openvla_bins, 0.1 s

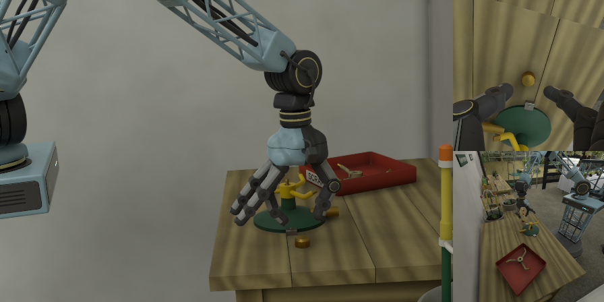R 145 121 1228, 8 97 23, -99 11 -11, 48, tips 0 -36 175, 30 123 158, 0 35 178, -30 125 157. Camera 466, -8 -97 -22

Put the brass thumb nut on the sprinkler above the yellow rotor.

128 129 129 128 128 128 81 128 128 128 128 128 128 128 128 128 128 128 128
